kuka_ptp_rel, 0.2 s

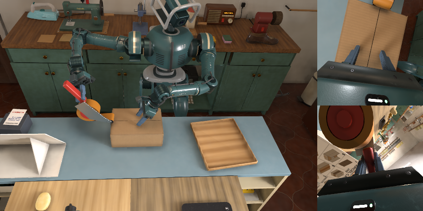R joints 61 103 -55 111 100 -23 33, 498 -461 270, 93 18 -33, 3 84 54, 22. L joints 81 -6 -73 64 85 -74 158, 491 -190 120, 2 -51 -86, -100 -3 0, 59. Torso joints 367. Base. Camera 1355 -200 1056, -71 9 -69, 7 100 6

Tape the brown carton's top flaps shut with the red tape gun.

R: PTP_REL {A1 0.78, A2 -0.41, A3 0.88, A4 0.43, A5 -2.10, A6 -1.50, A7 2.21}
R: GRIP(0.0)
L: GRIP(58.9)
